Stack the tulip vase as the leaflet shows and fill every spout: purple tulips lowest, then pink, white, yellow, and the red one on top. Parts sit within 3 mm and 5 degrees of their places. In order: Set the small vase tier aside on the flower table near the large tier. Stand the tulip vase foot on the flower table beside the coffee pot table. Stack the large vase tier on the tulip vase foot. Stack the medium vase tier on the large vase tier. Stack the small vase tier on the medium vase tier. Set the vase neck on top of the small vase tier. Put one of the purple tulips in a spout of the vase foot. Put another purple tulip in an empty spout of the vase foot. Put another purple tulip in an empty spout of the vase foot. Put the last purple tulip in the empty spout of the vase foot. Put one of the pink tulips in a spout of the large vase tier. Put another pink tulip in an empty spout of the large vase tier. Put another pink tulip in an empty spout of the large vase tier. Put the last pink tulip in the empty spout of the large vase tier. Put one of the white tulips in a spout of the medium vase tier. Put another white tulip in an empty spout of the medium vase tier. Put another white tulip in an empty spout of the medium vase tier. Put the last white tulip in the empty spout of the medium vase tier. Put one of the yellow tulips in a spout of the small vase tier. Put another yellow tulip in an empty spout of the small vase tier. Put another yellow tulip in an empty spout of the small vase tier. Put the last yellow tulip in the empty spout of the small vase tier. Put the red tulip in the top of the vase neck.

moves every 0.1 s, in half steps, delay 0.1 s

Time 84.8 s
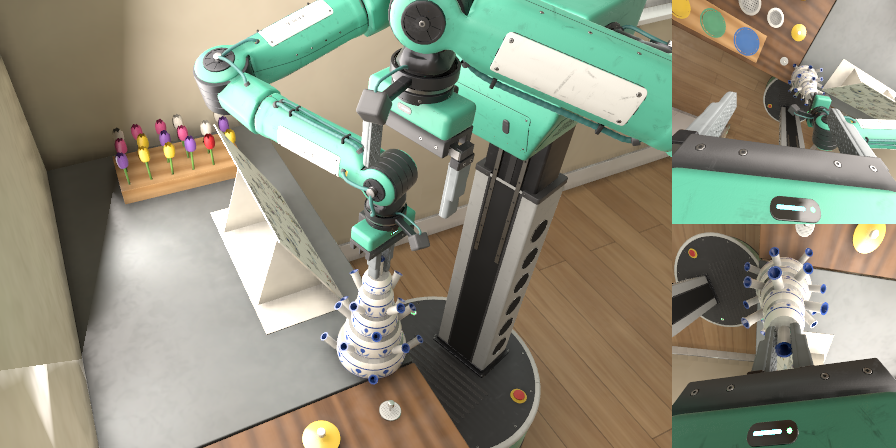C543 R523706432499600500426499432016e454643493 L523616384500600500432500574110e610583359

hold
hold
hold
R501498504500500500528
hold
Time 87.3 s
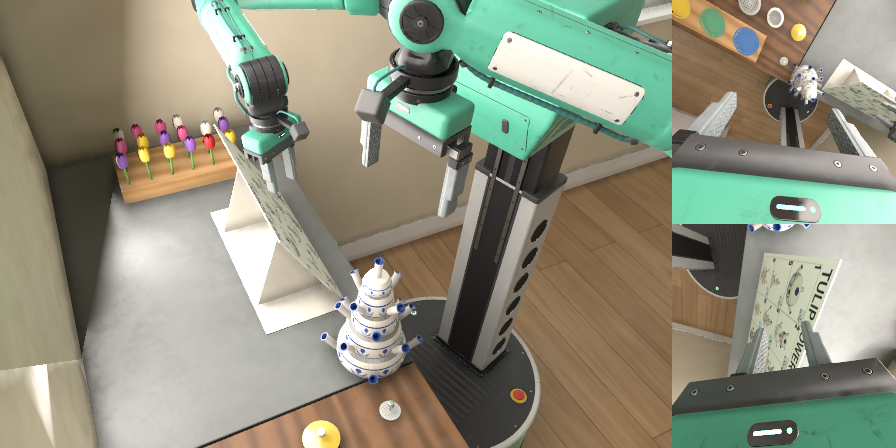C543 R475688475513599494437503422041e440628566 L523616385500600500432500574110e610583359

R435496584497492495500
R435498584496492493500
R437498584496492493500
R437498586495492495500
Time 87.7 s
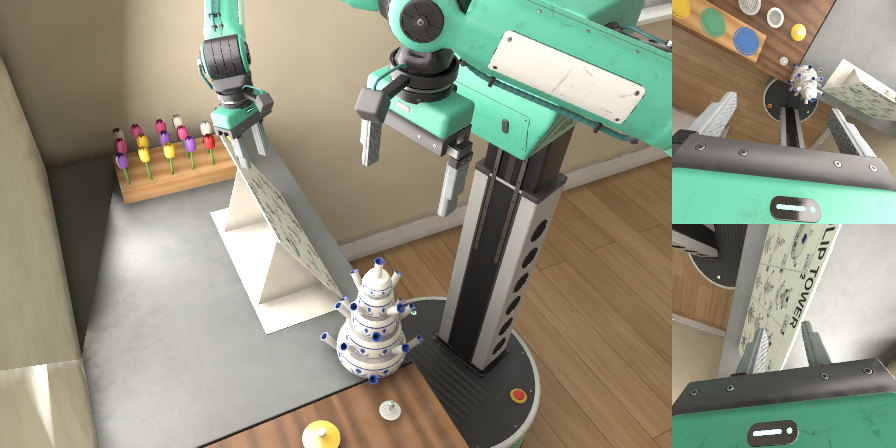C543 R461687492518598492442504419041e448625590 L523616385500600500432500574110e610583359

R439498586495492495500
R441500587497492495500
R441502587497492495500
R443508587495492495500
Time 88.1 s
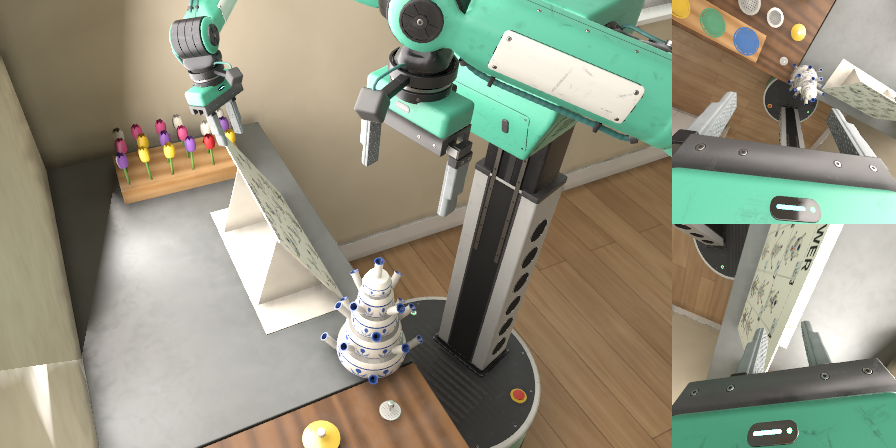C543 R447688511523597490447504415041e458622606 L522616385500600500432500574110e609583359

R443514587495492495500
R443518585495492495500
R444526583495494495500
R446534584495494495500
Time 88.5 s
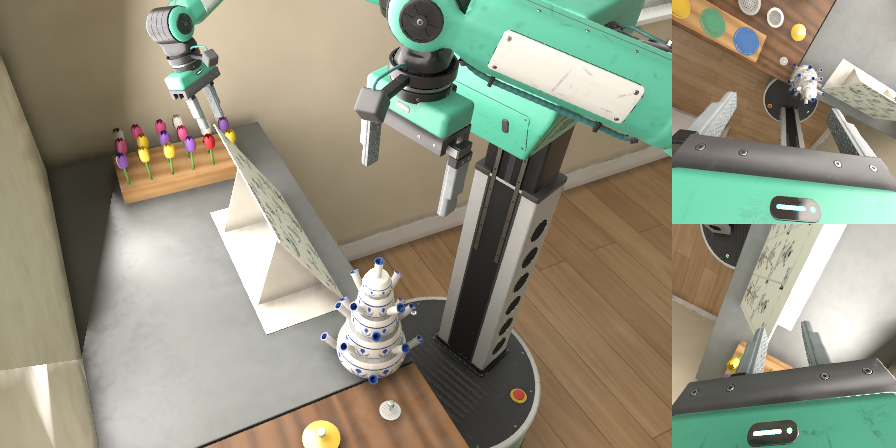C543 R434691530529595488452503412041e466619615 L522616385500600500432500574110e609583359

R448542580497494495500
R449548577497494497500
R452556573497494497500
R455564572497494497500
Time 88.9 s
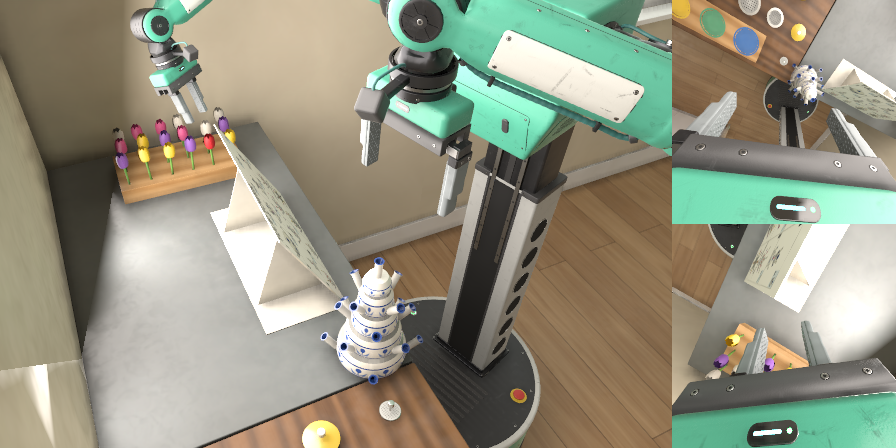C543 R422700547533593486456502410041e468619616 L522616385500600500432500574110e609583359

R458570566497494497500
R461572563496496499500
R464570559498496500500
R469564554e470522468
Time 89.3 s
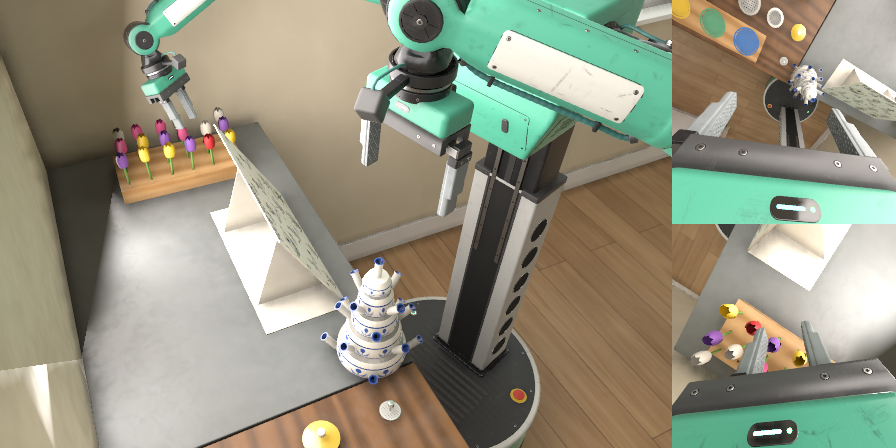C543 R412715561537592484460500408041e464622613 L522616385500600500432500574110e610583359

R476552542500498500500e474518469
R481536528
R490520516
hold
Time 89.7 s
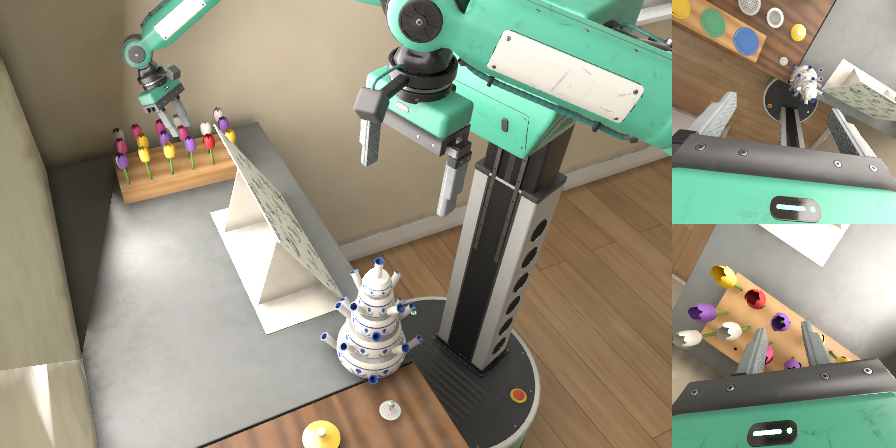C543 R406727571538591484462500408041e459626607 L522616385500600500432500574110e610583359

R503498503
hold
hold
hold
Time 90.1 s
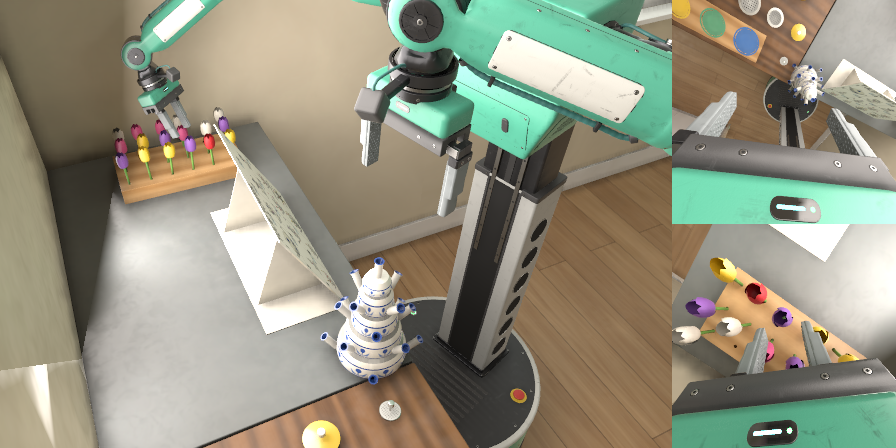C543 R405728572538591484462500408041e459627607 L522616385500600500432500574110e610583359

hold
R503496495
hold
hold
hold
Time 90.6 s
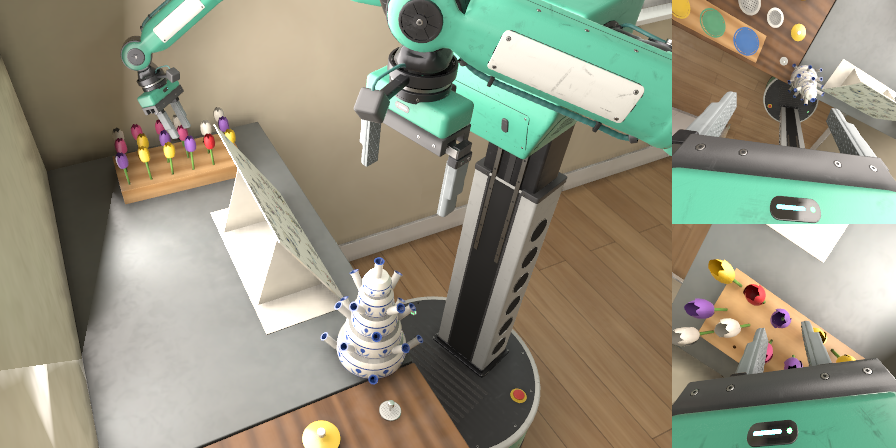C543 R405728571538591484462500408041e459626607 L522616385500600500432500574110e610583359

R510510500498502501500
R516526500493502503497
R521536499
R522540495498500501497
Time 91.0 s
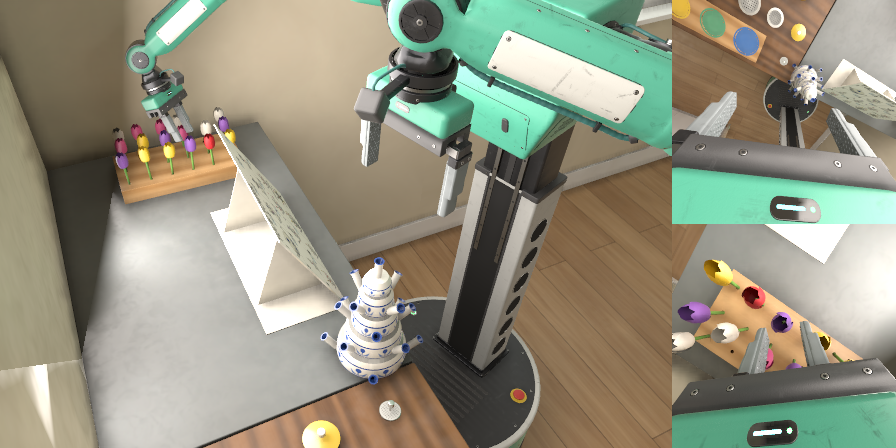C543 R407732571537591482461497408038e459627607 L522616385500600500432500574110e610583359

R520536492
R516530493500500502497
R514524495
R513520497500500500497
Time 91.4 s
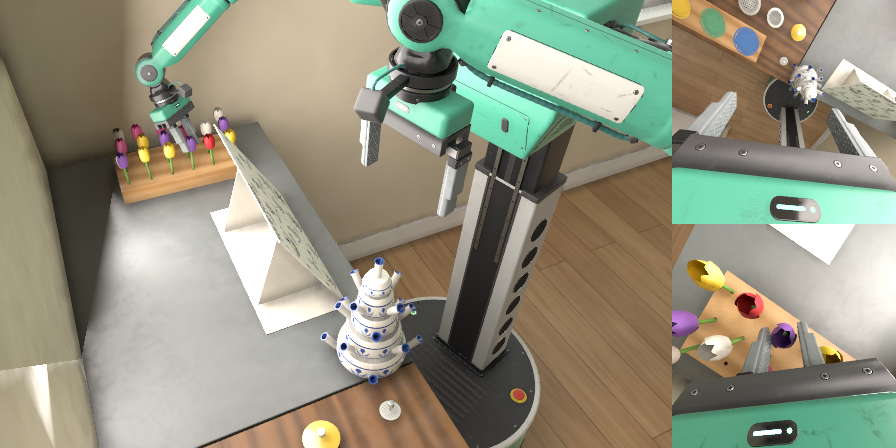C543 R410739570536591481461496408032e459629606 L522616385500600500432500574110e610583359

R509510498
R504502499500500500497
hold
hold
hold
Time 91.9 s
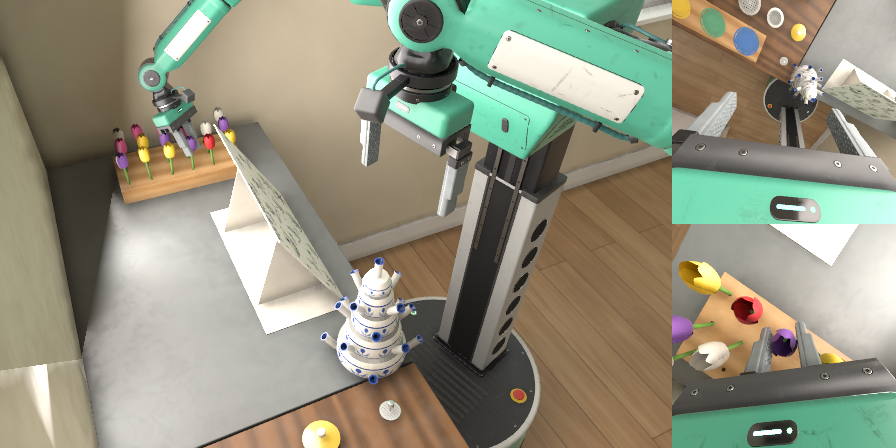C543 R412742569536591481461496408027e458630605 L522616385500600500432500574110e610583359

R502494500
R502480500500500502497
R504462501500500502496
R505444503500500500509
R506430499500500500497
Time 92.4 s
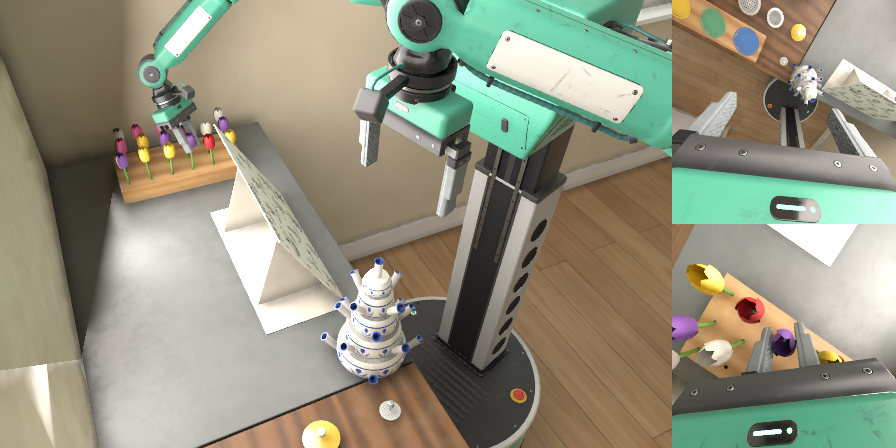C543 R412738570536591481461496408025e460628607 L522616385500600500432500574110e610583359

R516422491498498500509
R531420481498496500500
R550424469496492501500
R569428461493490503500
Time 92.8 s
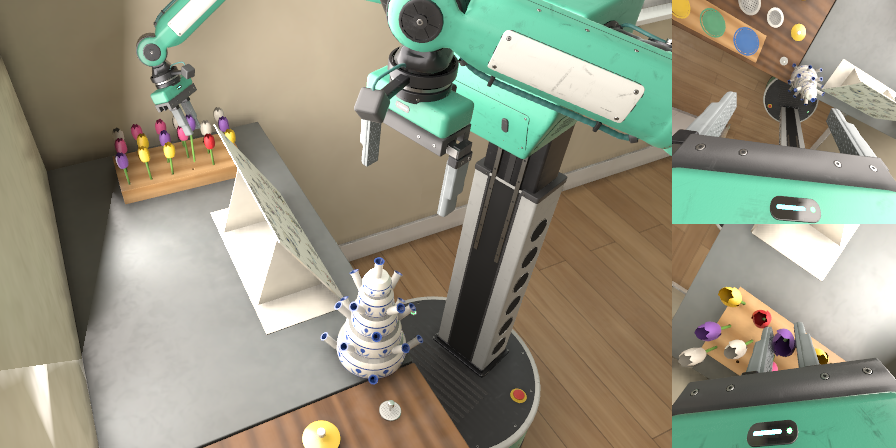C543 R415723568536591481462495408024e465621614 L522616385500600500432500574110e610583359

R585438462491488502500e548474542
R594446468489488502500e550478540
R600456478489488502500e554478539
R604464487491488502500
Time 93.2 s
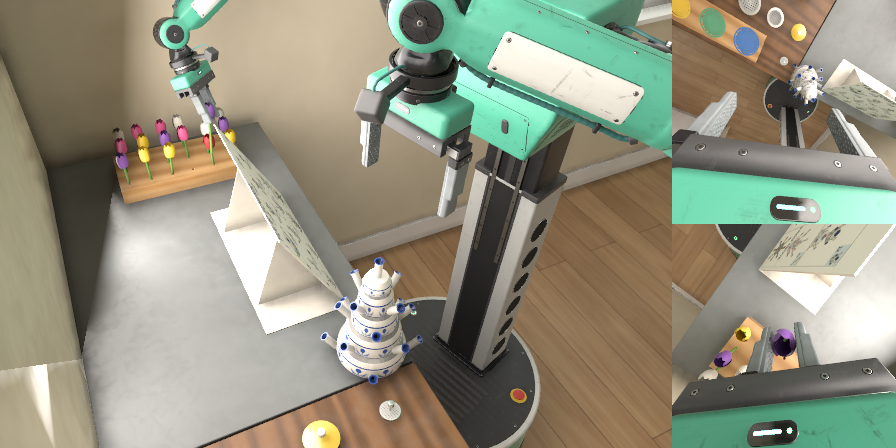C543 R431710560535591479470489405025e476615623 L522616385500600500432500574110e610583359

R609474490491486502500
R611480489489484504500
R607492480487482503500
R604504469486482505500
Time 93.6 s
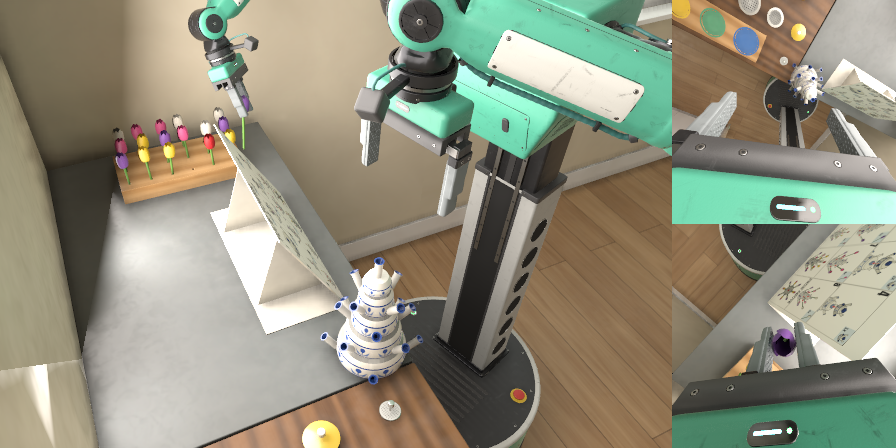C543 R453704558535591476481482404025e489609631 L522616385500600500432500574110e609583359

R591518451486480507500
R577530436486478507500e476514490
R565542425484478507500e450528476
R556546419484480507500e436536467
